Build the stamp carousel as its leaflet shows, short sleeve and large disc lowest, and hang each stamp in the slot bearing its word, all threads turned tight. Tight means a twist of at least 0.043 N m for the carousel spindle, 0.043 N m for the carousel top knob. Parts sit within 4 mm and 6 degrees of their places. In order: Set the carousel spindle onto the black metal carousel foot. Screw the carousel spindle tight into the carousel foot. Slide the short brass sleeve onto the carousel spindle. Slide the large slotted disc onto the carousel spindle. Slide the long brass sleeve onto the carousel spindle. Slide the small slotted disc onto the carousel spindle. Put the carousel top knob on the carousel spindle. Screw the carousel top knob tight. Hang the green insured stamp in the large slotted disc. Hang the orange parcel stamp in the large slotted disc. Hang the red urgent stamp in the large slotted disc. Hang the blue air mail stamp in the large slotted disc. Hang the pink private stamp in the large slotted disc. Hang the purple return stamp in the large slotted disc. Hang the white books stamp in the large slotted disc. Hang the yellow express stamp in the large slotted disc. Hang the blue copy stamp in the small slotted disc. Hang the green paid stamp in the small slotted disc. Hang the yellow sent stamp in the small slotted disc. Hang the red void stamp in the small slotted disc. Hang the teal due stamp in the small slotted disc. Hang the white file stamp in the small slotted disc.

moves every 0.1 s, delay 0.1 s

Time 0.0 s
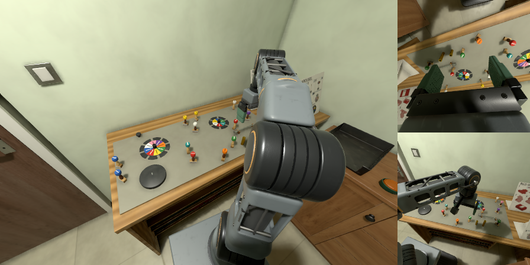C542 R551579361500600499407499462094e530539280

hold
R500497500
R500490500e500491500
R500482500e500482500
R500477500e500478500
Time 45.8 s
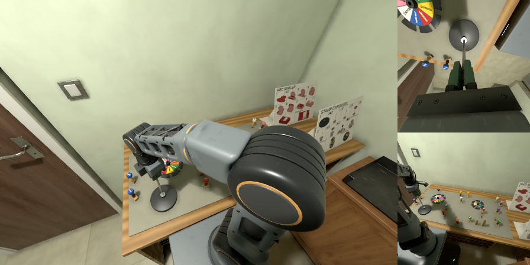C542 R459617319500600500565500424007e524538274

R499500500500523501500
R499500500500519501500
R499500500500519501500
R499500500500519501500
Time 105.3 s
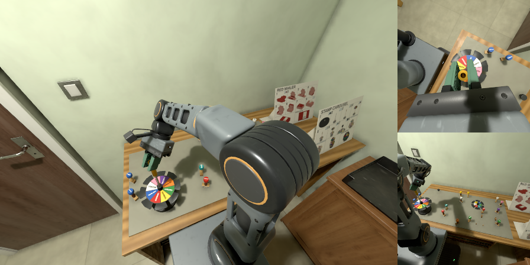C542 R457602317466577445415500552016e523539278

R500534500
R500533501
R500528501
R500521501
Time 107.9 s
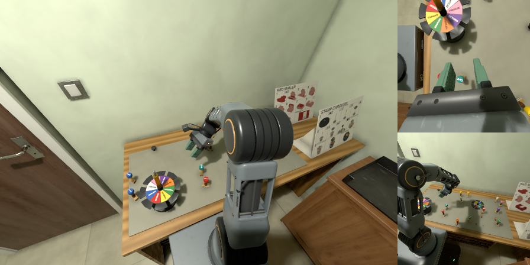C542 R492624355444577468450500586039e525542296

R547513539500515500500
R547512539500515499500
R547512539500515499500
R547513539501515499500
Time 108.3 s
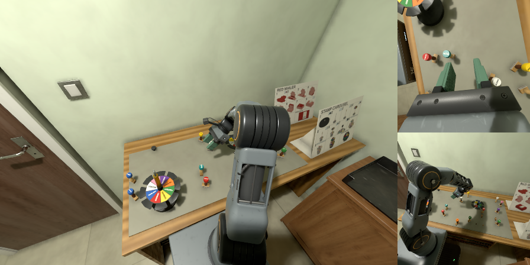C542 R513629372438576481471500596039e532547308

R548513539501515500500
R547513539500515500500
R547513539500516500500
R547513540501517499500
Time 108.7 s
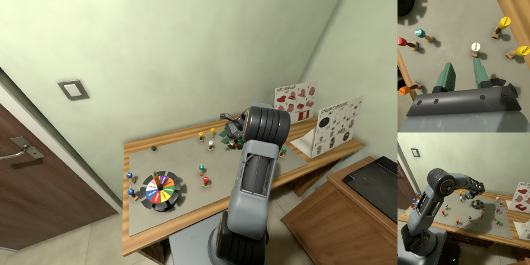C542 R534635389436576495493500600039e542555318

R547512540501517499500
R545512539500517500500
R542512536500516500500
R531509527501512500500
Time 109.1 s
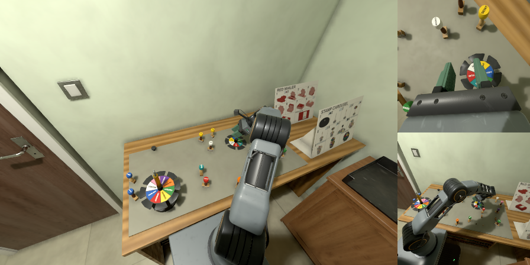C542 R554640406437577511518501598039e552567327

R520506518501508500500
R509503509
hold
hold
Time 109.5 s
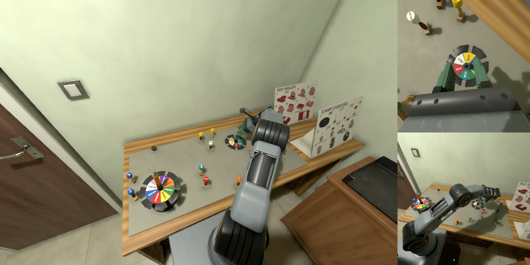C542 R562642412438577518528500596039e557575331

hold
R498508501
R496516502499501500500
R494526503
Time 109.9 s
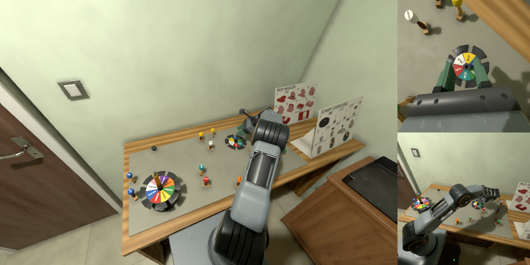C542 R561645413438577518528500596039e557576332

R493531502
R494530502
R496525502
R498518501
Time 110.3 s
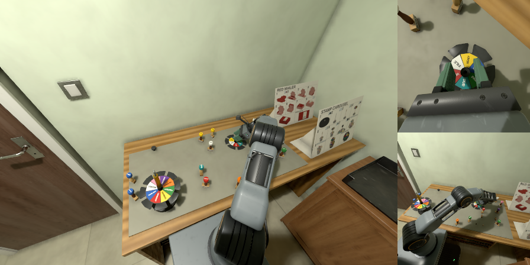C542 R558657414438577518529501596039e557581335

R499511500
R499505500
hold
hold
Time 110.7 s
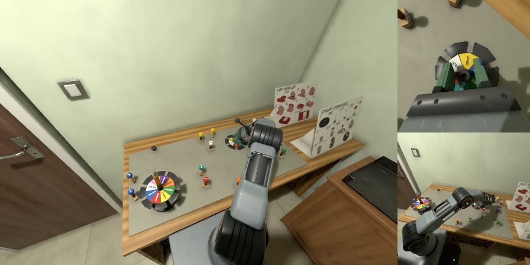C542 R558662414438577518529501596039e558584336

R500500500500500500460
hold
hold
hold
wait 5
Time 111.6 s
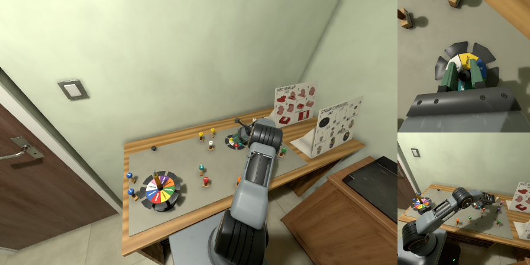C542 R558662414438577518529501596022e558584336

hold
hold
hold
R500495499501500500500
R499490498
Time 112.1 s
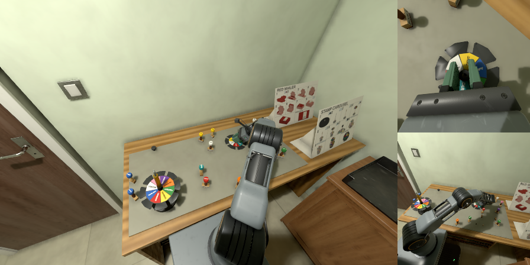C542 R558661414438577518529501596021e558584336

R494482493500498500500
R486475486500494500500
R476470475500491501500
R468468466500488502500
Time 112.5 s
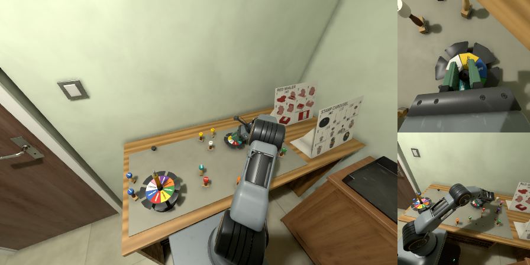C542 R554653409437576515523500597021e555577333

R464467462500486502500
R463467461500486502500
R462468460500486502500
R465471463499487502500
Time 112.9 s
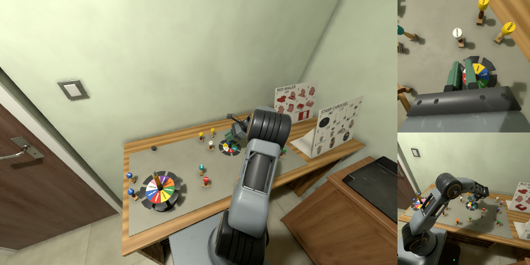C542 R538638393434575503504499600006e547561323

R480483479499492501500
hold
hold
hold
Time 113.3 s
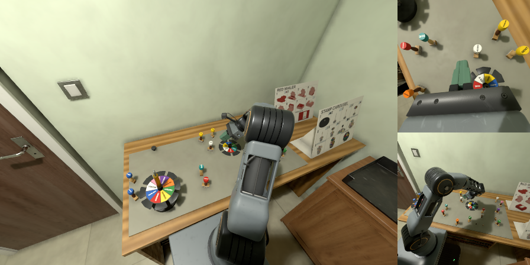C542 R531632385433574496494500600000e542553316

hold
R508504507500498499540
R518510515500495499500
R530516525500491498500
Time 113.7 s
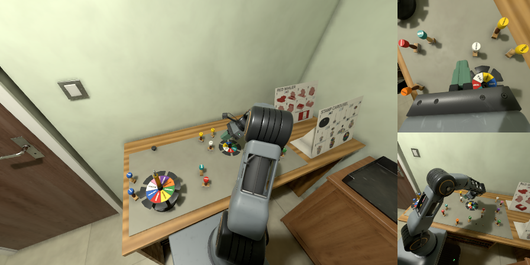C542 R534633387433574495492500600000e543555318

R537520532500489497500
R532518528500491498500
R522513519500494499500
R511506509
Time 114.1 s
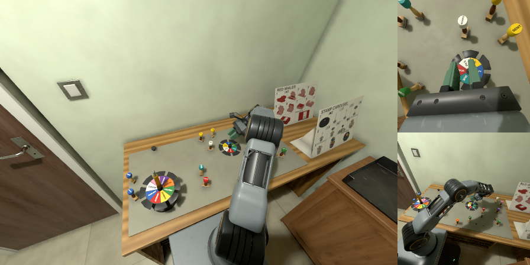C542 R547641399437576485478501597025e550570331

hold
hold
hold
R499508500501500500500
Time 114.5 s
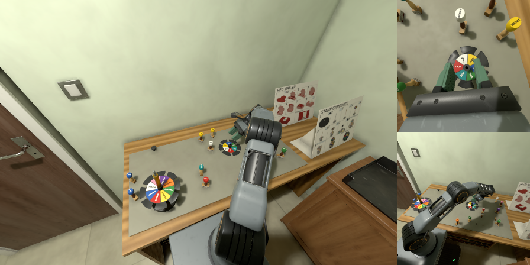C542 R549642400437576485477500597040e552575333

R498517499
R496526499
R495532499
R495531499
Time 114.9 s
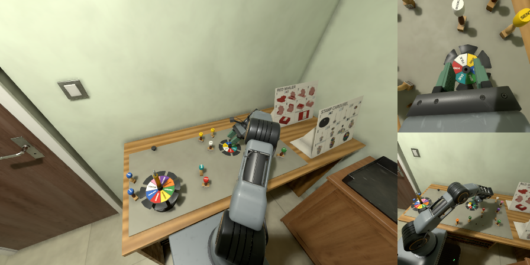C542 R548651400437576485477500597040e552576335

R497525499
R498517499
R499511499
R499505500
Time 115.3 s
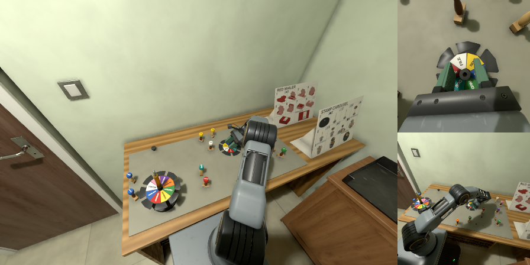C542 R546661399437576485477500597040e552581337

hold
R500500500
R500500500500499500460
hold
R500500500
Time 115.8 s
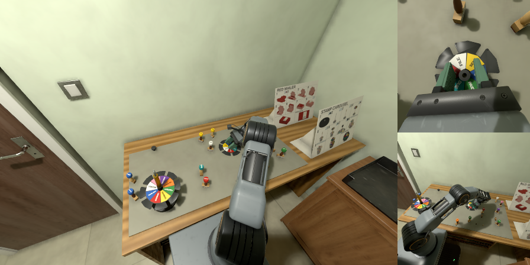C542 R546661399437576485476500597040e552581337

hold
hold
hold
hold
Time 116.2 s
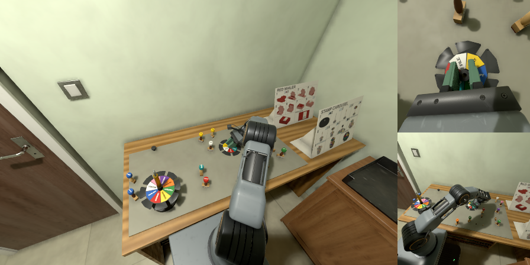C542 R546661399437576485476500597021e552581337

hold
R500496500
R499490498
R496481490500498499500
R492473481500495499500
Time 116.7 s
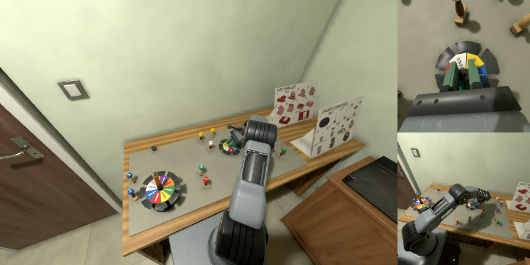C542 R546659398438577484476500597020e552580337

R486467469500492500500
R482465459499489501500
R480464453499487500500
R479464451499486500500
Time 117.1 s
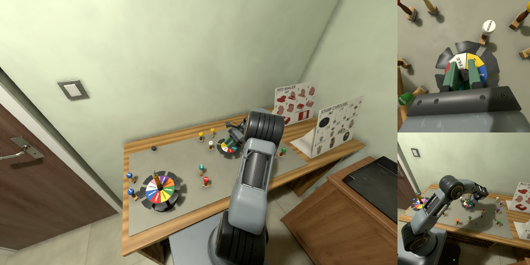C542 R539644384440577476463500593020e547565328

R479464451499487500500
R477464452499487501500
R472465456500489501500
R466468461500491500500
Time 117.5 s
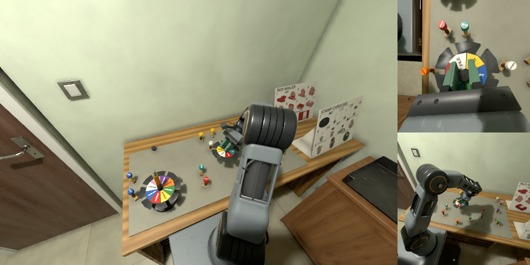C542 R529629363446577465446500584020e539550311

R459470466499493500500
R453472470499495501500
R450473472499496501500
R450473472499496501500
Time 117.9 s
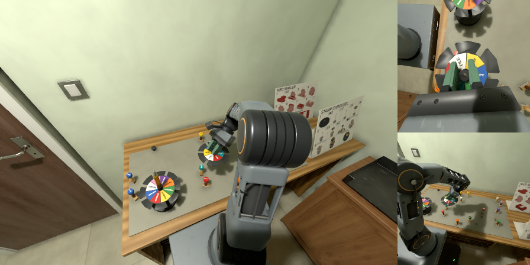C542 R511616348449577460438500579020e530541293

R450472472500496500500
R450472472500497500500
R449472473500497501500
R449474473499496501500
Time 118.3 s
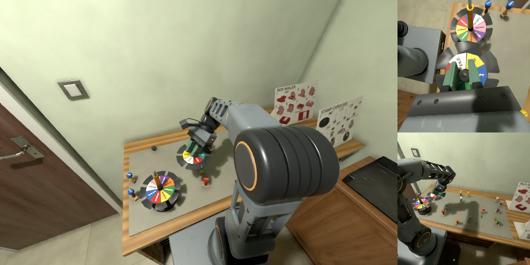C542 R489604335452577458434500575020e527538279

R450478472499494501500
R450484472500490501500
R454494473500486501500
R460504476500484500500
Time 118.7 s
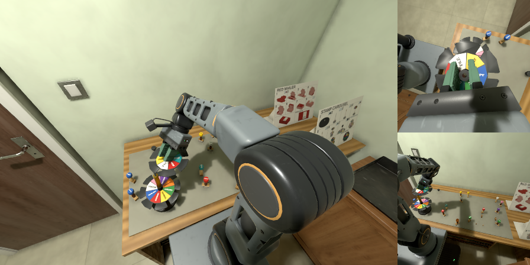C542 R467597323458577452425500566020e527538273

R473508484500487500500
R485507491500492501500
R494503496
R498501499500499500500
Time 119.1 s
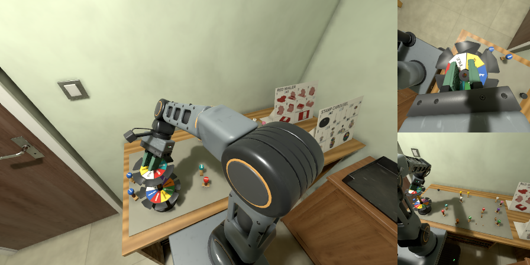C542 R457600316466577446415500553020e524538277

hold
hold
hold
R500501500
R499503500
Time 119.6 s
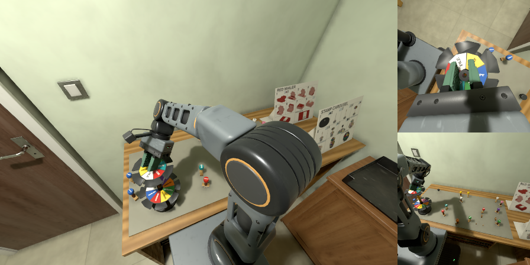C542 R457600316466577446415500552020e523539278

R499504500
R500505500
R500505500
R500504501
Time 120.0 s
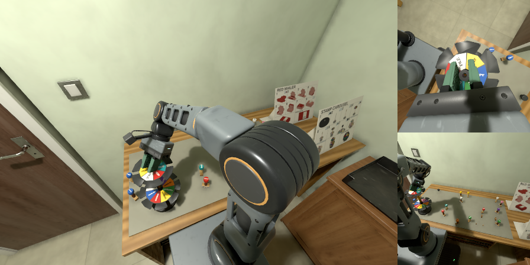C542 R457602316466577446415500552020e523539278

R500504500
R500505500
R500504500
R500504500
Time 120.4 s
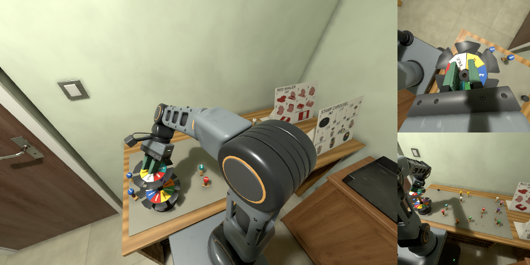C542 R457604316466577446415500552020e522539279

R500504500500499500500
R500504500
R500504501
R500504501
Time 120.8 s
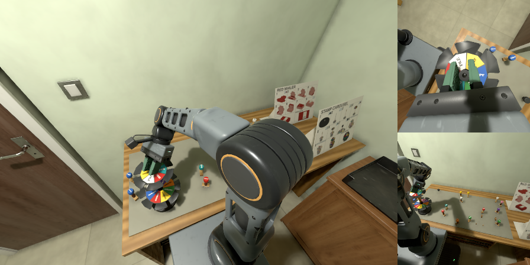C542 R457606316467577445414500552020e522539280

hold
R500501500
hold
hold
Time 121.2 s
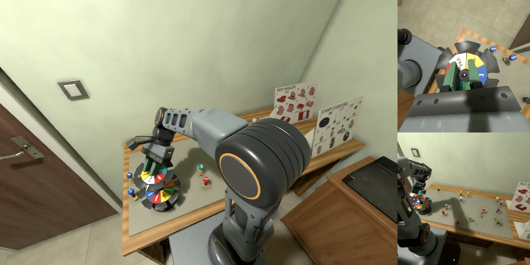C542 R457607316467577445414500552020e521539280

R500505500500500500507
R500511500
R500511500
R500508500500500500520
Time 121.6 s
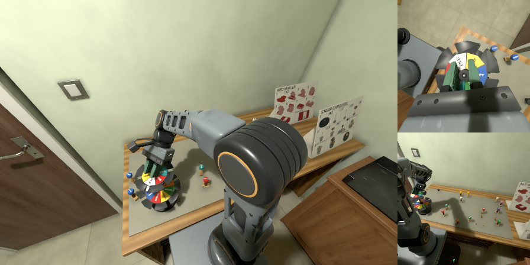C542 R457610316467577445414500552020e521539281

R500505500
hold
hold
hold
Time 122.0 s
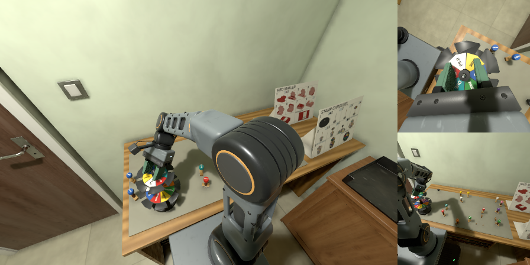C542 R457612316467577445414500552040e520539281

hold
R502496503
R504492506
R505488511501498500500
R504486516501494500506
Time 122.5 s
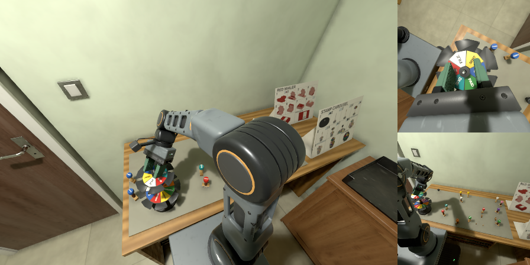C542 R458610318467577445414500551040e521539281

R500491521503486498500
R496497526505478497500
R491501529507472498500
R489504530509469498500
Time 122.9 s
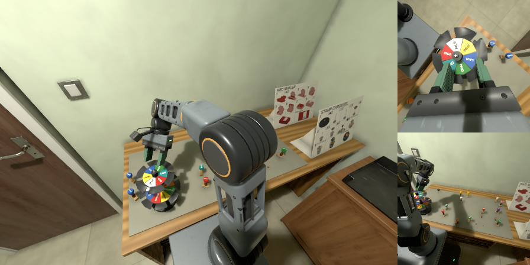C542 R457606328483581443404500528046e515541289

R488507531509467499500
R488509532509467500500
R488513532509467502500
R488517532509467503500
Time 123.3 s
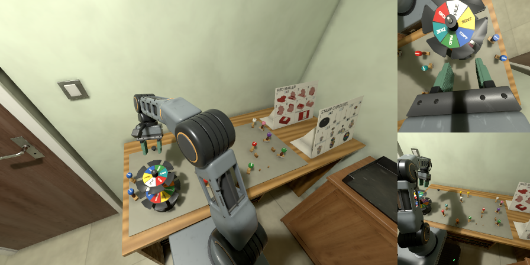C542 R452610342510588454402500478046e503548301

R488520532509467504500
R487521532508467505500
R487522532507467505500
R486522532507467506500
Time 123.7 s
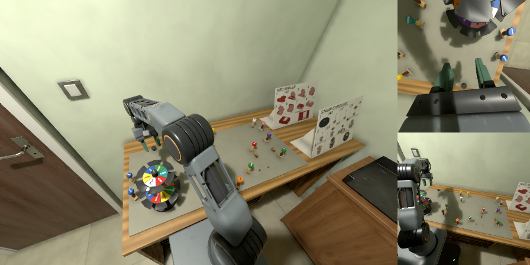C542 R446618356523594473426499433046e493556308

R486522532506467508500
R486522532505467509500
R485523533504467509500
R484523534503466509500
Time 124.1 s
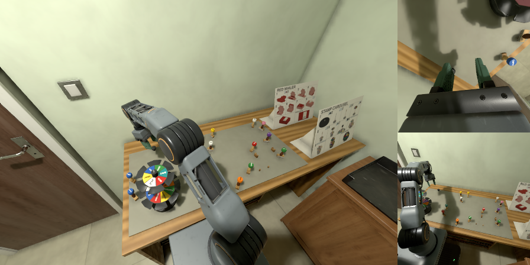C542 R440628370521597492468499405046e488563313

R483522533502466509500
R483522532501467509500
R483522531499469509500
R484520529498471509500
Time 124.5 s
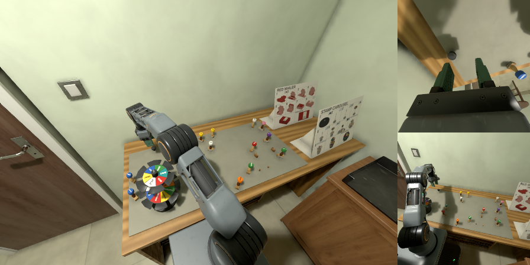C542 R432638385509600501519499402046e484573321

R488515522499478507500
R493510514499486504500
R497504507499493502500
R499501503500498501500
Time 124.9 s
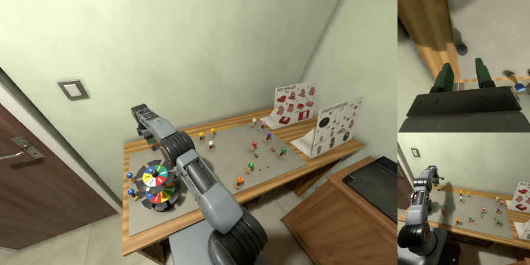C542 R428644393501600500547499412046e481587328

hold
hold
R500508500500500501500
R500517500
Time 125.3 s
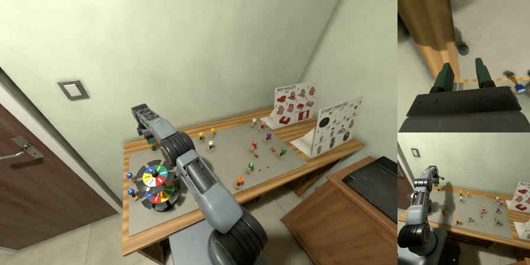C542 R428645393501600500548500412046e481588328

R500526500
R500532500
R501530501
R502525501500500501500
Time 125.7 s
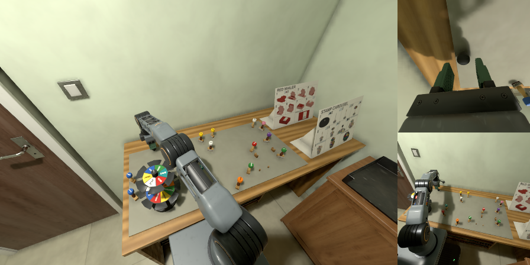C542 R428657393500600500548500412046e481590329

R501517501
R501510500
R501505500
hold
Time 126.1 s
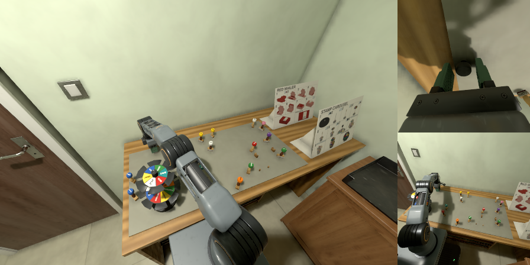C542 R428664393499600500548500412046e481593330

hold
R500500500500500500460
R500500500500500500460
R500500500500500500460
hold
R500500500500500500462
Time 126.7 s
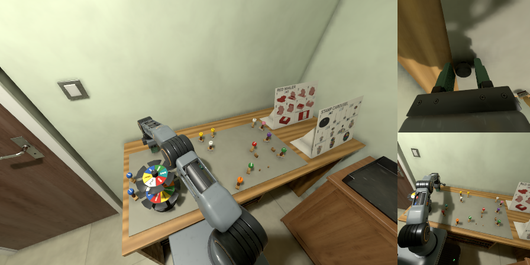C542 R428664393499600500548500412038e481593330

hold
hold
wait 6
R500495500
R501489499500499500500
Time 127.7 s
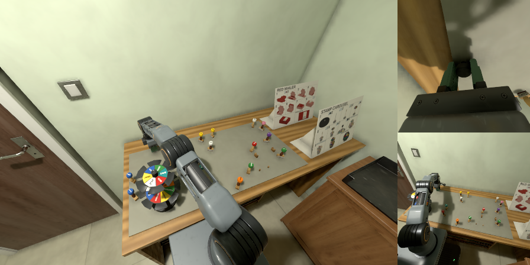C542 R428664393499600500548500412028e481593330

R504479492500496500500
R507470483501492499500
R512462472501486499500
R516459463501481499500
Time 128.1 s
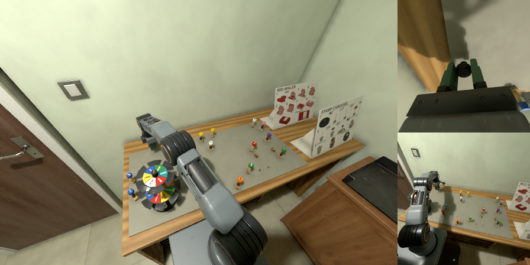C542 R430655390500600500553500415029e483583326

R519457459501480498500
R519457457500479498500
R519457456500478499500
R520458456500478499500
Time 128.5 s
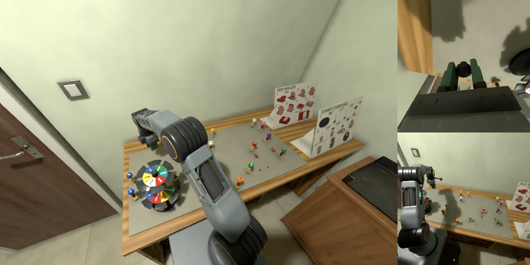C542 R438637373501600502576501435028e492560312

R520458455499478499500
R519459455499478499500
R519460455500478499500
R519461454499478499500
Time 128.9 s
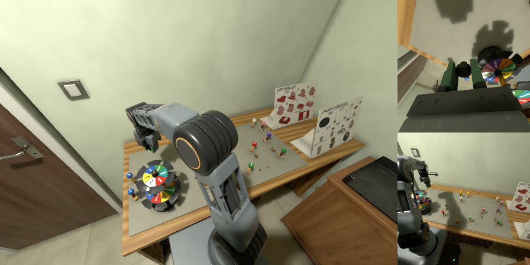C542 R446618353500600503593501464028e505545294

R519465451498476499500
R518471449498474500500
R516480450498475500500
R513489457498478499500
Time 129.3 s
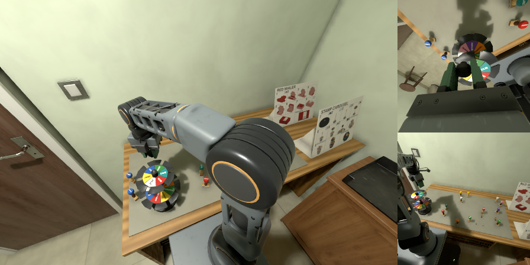C542 R455603332500600502600500500028e520539278

R508496471499485499500
R503500485499492500500
R501501494
hold
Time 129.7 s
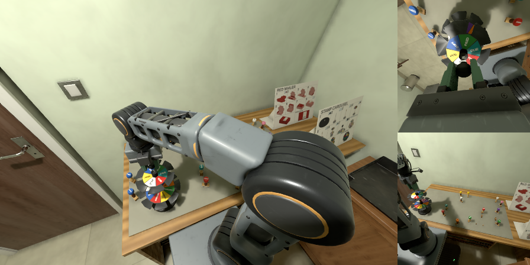C542 R459600318500600501597500523028e529538271

hold
hold
hold
R500502501
R500504501
